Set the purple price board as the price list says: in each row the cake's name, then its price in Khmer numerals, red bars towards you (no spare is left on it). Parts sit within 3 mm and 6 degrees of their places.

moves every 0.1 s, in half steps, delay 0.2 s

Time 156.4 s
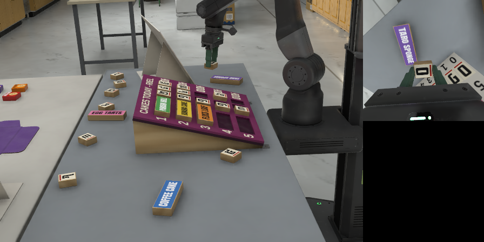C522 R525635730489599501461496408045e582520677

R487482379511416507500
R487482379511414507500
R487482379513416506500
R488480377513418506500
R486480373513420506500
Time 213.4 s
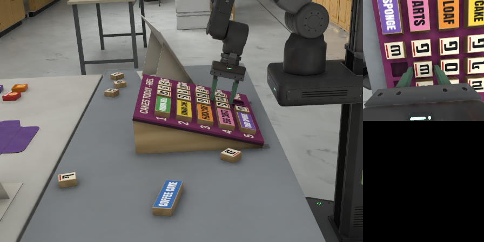C522 R529641638475594478403474499056e541491651

R506474503
R505464505
R503458504500502500500
R501454504502504500510
R497450508502504498500
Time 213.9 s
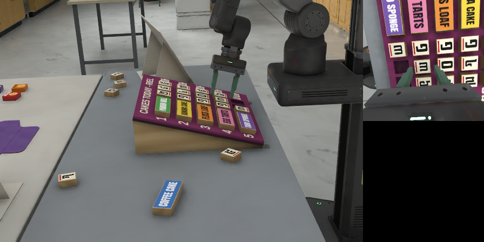C522 R529635639475594478403474499056e549486648

R486444512502504498500
R460440525502506496500
R431440535503508494500
R406456544505510493500
R389478548505512493500
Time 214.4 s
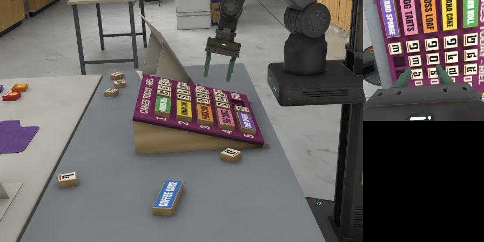C522 R524620642477595480403477502066e568477649

R379494549505512491500
R377498549507512491500
R381500549507514491500
R382500551507514493500
R386500558507514493500
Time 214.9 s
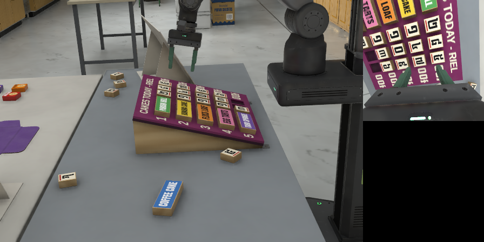C522 R493615655484598487402485512066e558481654

R389498564507514491500
R396498573507514491500
R401498582509514493500
R406500589509514493500
R409500593509514493500
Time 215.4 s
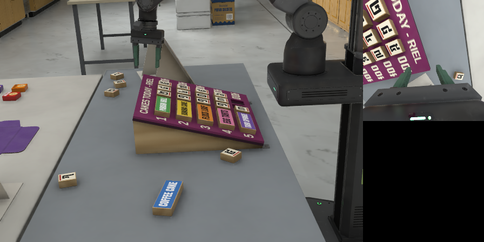C522 R463615672492600495403493524066e537494659

R411498595507514493500
R413500596507514493500
R413510594509512495500
R418524590509510495500
R432552576507510495500
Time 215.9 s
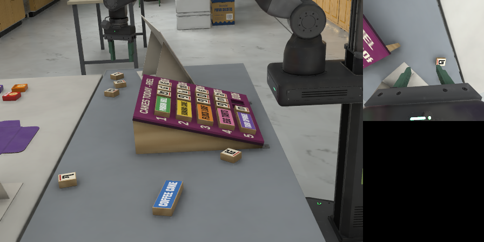C522 R438616697499600503407498536066e519512670

R448580560506510497500
R469594536506508499500
R486592518506504499500
R498568504504502501500
R500542500
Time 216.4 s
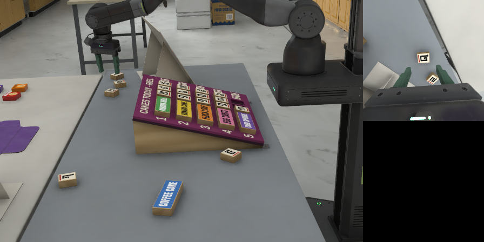C522 R423634713504600508410500544066e504542678

R502518498
hold
hold
hold
hold
hold
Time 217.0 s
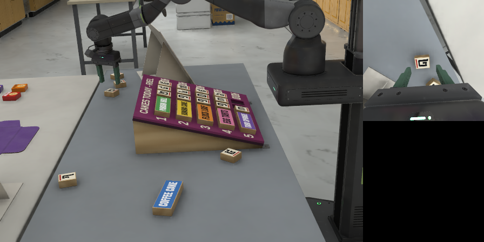C522 R423643714504599510410499544066e501549678

R502496496
hold
R500496498
hold
hold
R504520499
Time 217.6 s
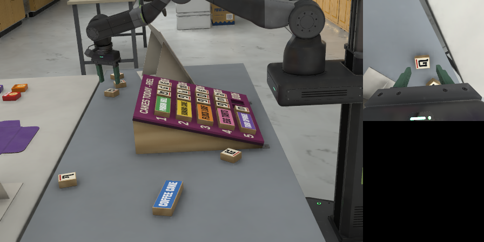C522 R423642713504599510410499544066e501549678

R506540497500502498500
R506546497
R504538499
R502526500
R502514500
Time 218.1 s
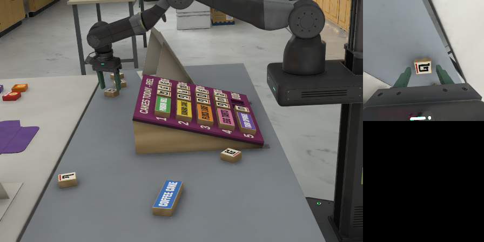C522 R423650713505599510411500545066e500554678

R502504498
hold
hold
R502498500500500500468
hold
hold
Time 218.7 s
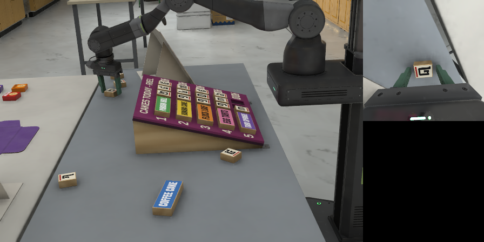C522 R423653713505599510411500545066e500556678

hold
hold
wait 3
R501482496
R501462496
R501430496
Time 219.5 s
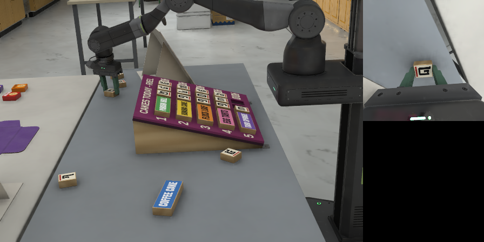C522 R423653713505599510411500545045e500556678

R502406498
R504400501
R504412501
R504438501
R502460500
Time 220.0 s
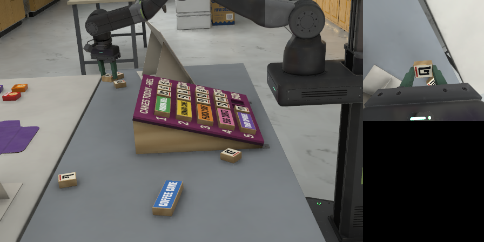C522 R423635713505599510411500545045e503545678

R502482500
hold
hold
hold
hold
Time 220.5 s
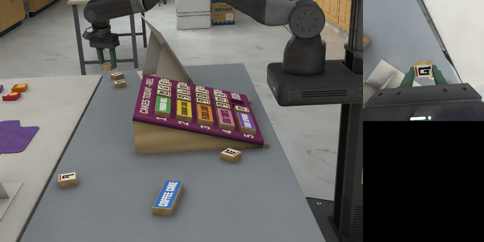C522 R423626713505599510411500545045e504541678

B500504500
B500513500
B500523500
B500532500
B500540500
B500548500
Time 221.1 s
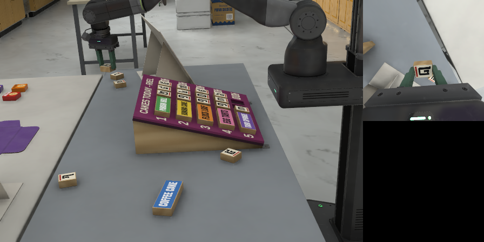C522 R423626707505599509411500545045e504541673

B500554501
B500560501
B500565501
B500568500
B500570500
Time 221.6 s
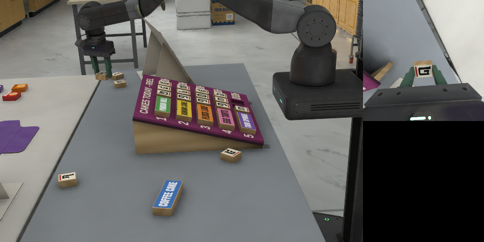C522 R423626678505599510411500545045e504541646

B500571501
B499570501
B499568501
B500564500
B500560500
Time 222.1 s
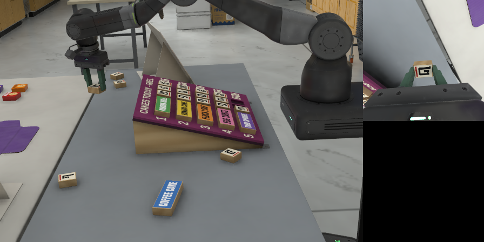C522 R423626640505599510411500545045e504541609

B500555500
B500548501
B500540501
B500532500
B500523500
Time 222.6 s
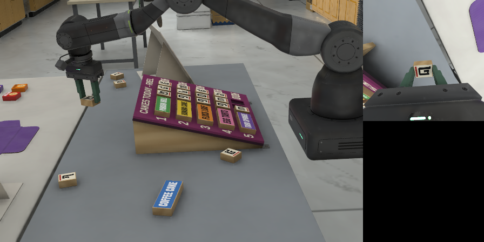C522 R424626610505599510410500545045e505541578

B500514500
hold
hold
hold
hold
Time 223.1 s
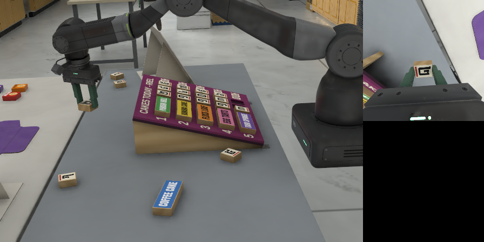C522 R424626601505599510411500545045e505541566

hold
R506484499
R516470502500498502500
R541456510500496502500
R572454518500494502500
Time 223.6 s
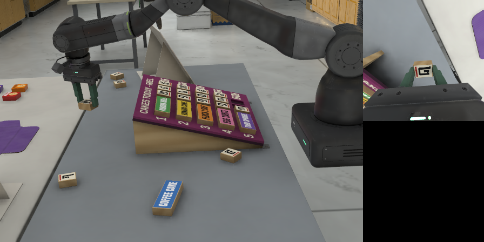C522 R424624602505599510410500544045e505540567

R599464525499492504500
R617480532501490506500
R623492533501490506500
R625496533501490506500
R623498531499488506500
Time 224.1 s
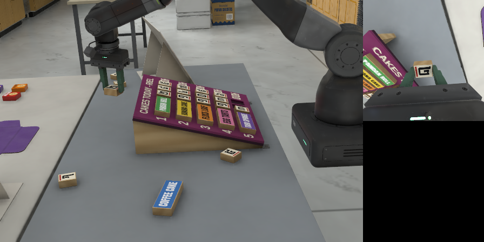C522 R447616608499599510408496538045e519515569

R623498531501486506500
R625498533501486506500
R625498533501486506500
R623498531501486506500
R623498531503486506500
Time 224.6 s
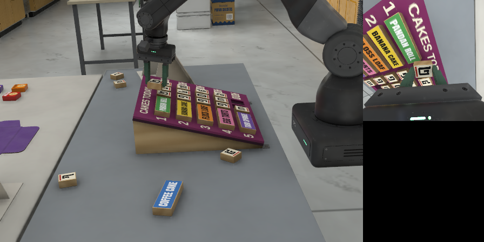C522 R480616618492599510404489526045e539496574

R623496533503486506500
R623498533503486506500
R623498531503486506500
R623498531503488506500
R623502533503488506500
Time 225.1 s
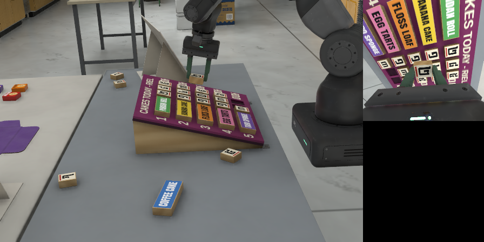C522 R512616627483598510402482513045e557485579

R621514532503488506500
R605538530503490504500
R585564526504492503500
R552582519502492502500
R523584511502494502500
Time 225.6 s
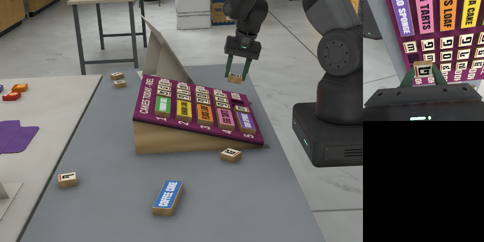C522 R543621636476596511403475502045e572482587

R505564505
R500540500
R498518498
hold
hold
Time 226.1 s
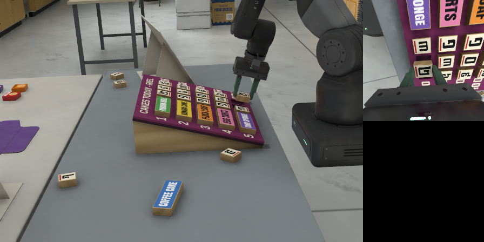C522 R547638639474596511403474499045e566492604

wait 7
R501500496
hold
hold
hold
R496508497
